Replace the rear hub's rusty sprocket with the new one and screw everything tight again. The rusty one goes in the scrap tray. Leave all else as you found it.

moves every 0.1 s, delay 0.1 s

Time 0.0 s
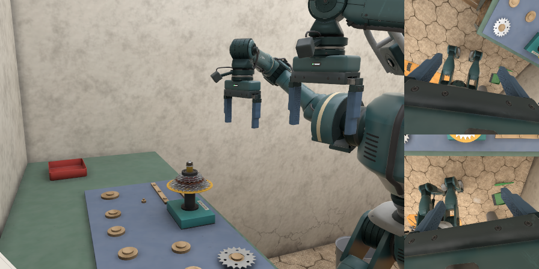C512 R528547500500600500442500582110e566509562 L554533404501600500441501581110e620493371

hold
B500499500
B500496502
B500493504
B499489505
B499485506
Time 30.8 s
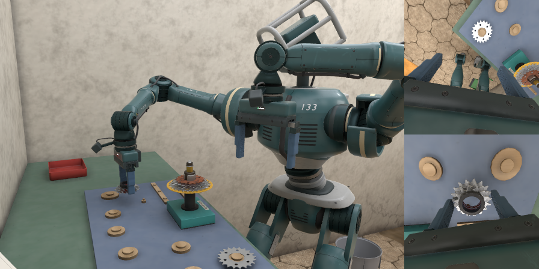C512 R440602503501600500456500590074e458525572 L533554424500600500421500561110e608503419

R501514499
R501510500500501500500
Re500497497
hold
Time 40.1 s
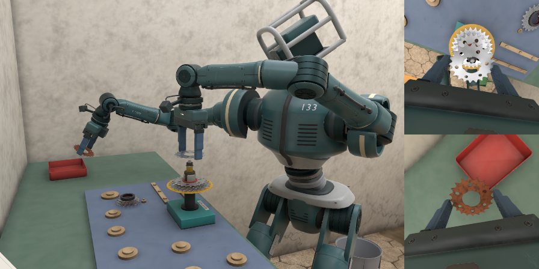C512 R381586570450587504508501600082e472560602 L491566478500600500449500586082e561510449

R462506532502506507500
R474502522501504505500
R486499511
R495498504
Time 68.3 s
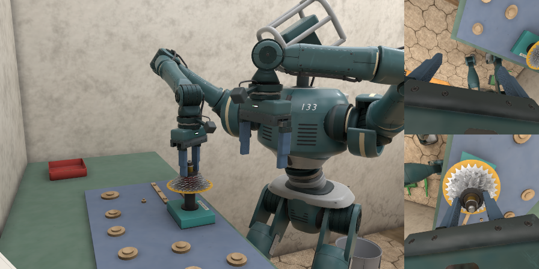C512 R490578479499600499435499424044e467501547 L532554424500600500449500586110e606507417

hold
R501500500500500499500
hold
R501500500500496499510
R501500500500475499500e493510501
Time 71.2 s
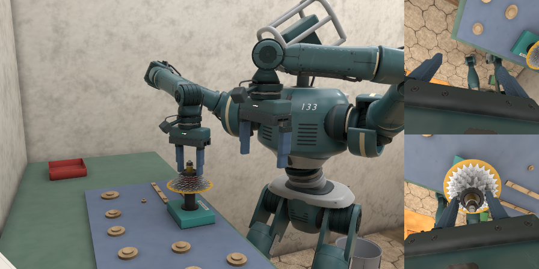C512 R490577479500600500410500544054e461512548 L532554424500600500449500586110e606506417

R500500500500535500500
R501500500500556500500
R501500500501559499500
R501500500501559499500e506490499
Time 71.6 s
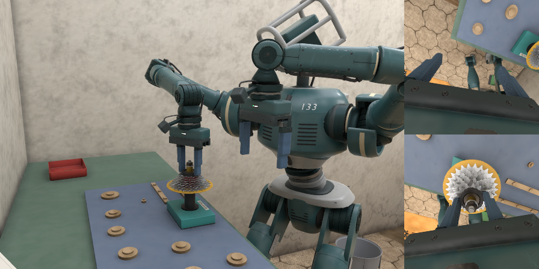C512 R490578479500600500426500567044e462509548 L532554424500600500449500586110e606506417

R501500500501559500490
R501500500501559500500
R501500500501559499500e508488499
R501500500501559499500e504494499
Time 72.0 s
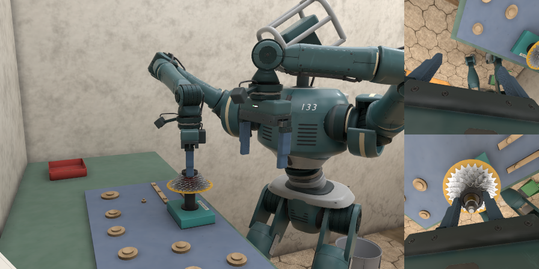C512 R490578479500600500506500600044e465504547 L532554424500600500449500586110e606507417

R501500500501560499500e502497499
R501500500501560499500e499501499
R501500500501559499500e500500499
R501500500501559498500e499501500
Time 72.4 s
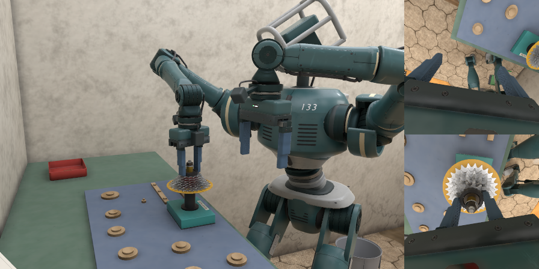C512 R490578479499600499582501558044e467502547 L532554424500600500449500586110e606506417

R501500500501560498500e500500500
R501500500501560498500e498503501
R501500500500560499500e500501501
R501500500500559499500e499502501
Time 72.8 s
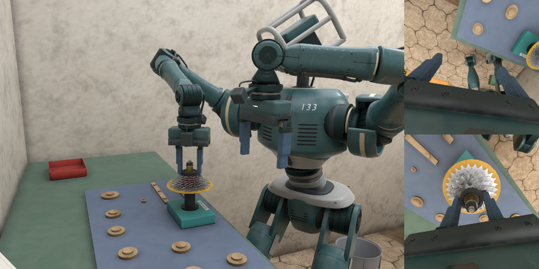C512 R490578479499600500596501472044e467502547 L532554424500600500449500586110e606507417

R501500500500556499500e500500501
R501500500500544499500e498502501
R501500500500529499500e496504501
R501500500500522499500
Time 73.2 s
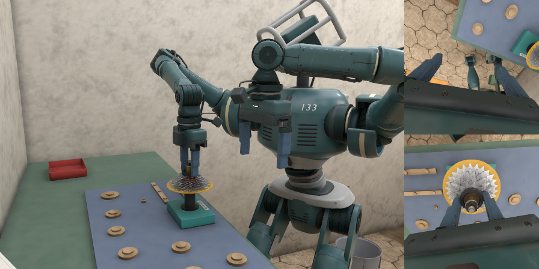C512 R490578479499600500548501412044e467502547 L532554424500600500449500586110e606507417

R501500500500521499500
R501500500500521499500e502498501
R501500500500521499500e498503501
R501500500500521499500e496506501
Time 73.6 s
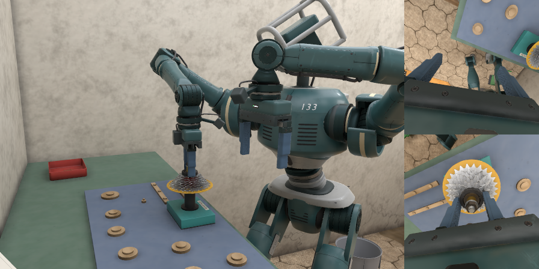C512 R490578479500600500519500402044e467501547 L532554424500600500449500586110e606507417

R501500500500521500500
R501500500500521500500e501499500
R501500500500521499500
R500500500500497500500
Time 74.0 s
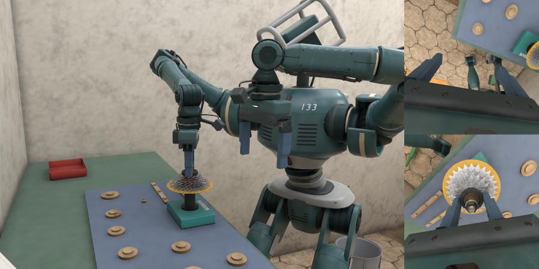C512 R490578479499600500490500400044e467502547 L532554424500600500449500586110e606507417

hold
hold
hold
hold
R500500500500498500518
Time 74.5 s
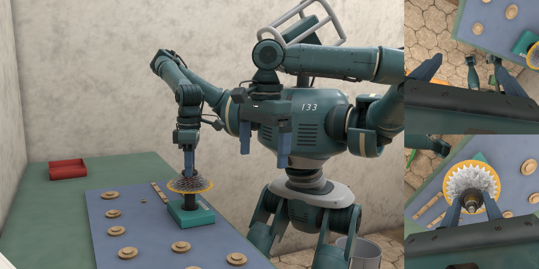C512 R490578479500600500491500400044e467502547 L532554424500600500449500586110e606507417

hold
hold
hold
hold
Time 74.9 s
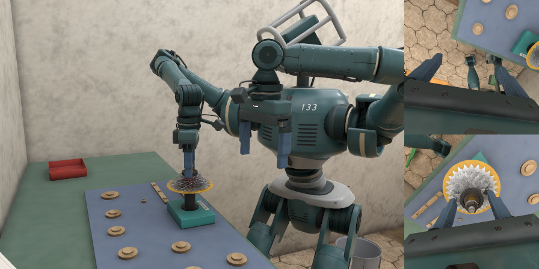C512 R490578479500600500493500400062e466502547 L532554424500600500449500586110e606507417

hold
R500485500500493500540
R501469500500485500540
R507455503499477500540
R516450509500471500537e505491512
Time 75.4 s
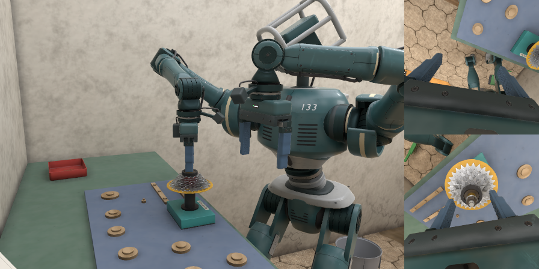C512 R490571479500600500504500400073e467501549 L532554424500600500449500586110e606507417

R531458517500469500500e506492510
R542471522500471500500e507491508
R538482520500478500500
R527489514500485500500
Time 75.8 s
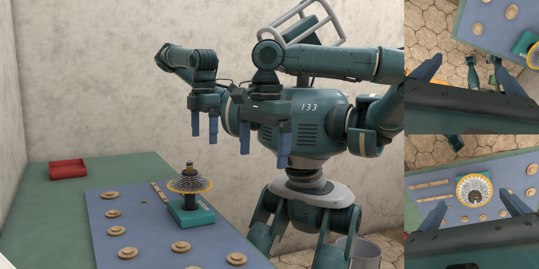C512 R503553486499600499547500412109e470497554 L532554424500600500449500586110e606507417

R514495507501492499500
R505499503
hold
hold
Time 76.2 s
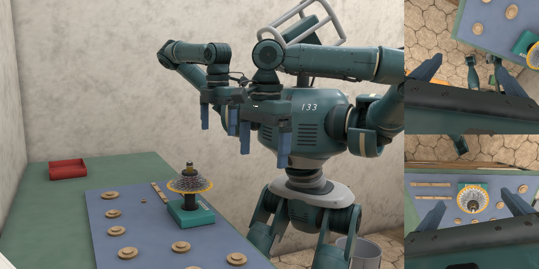C512 R510550490500600500559500419110e472494554 L532554424500600500449500586110e606507417

hold
hold
hold
hold
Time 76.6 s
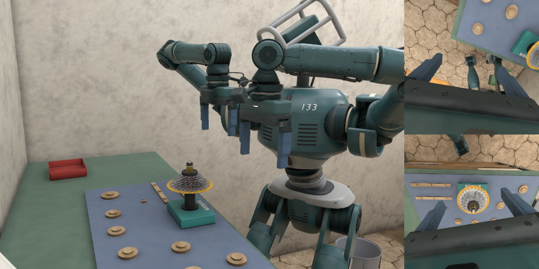C512 R510550490500600500559500419110e472495554 L532554424500600500449500586110e606507417

hold
hold
hold
hold
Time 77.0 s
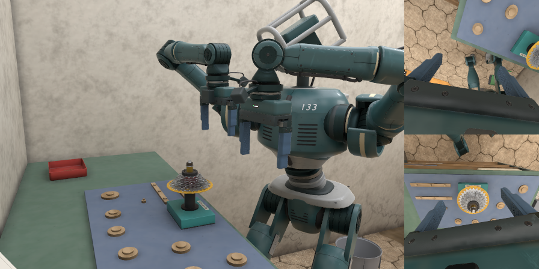C512 R510550490500600500559500419110e472495554 L532554424500600500449500586110e606507417

done
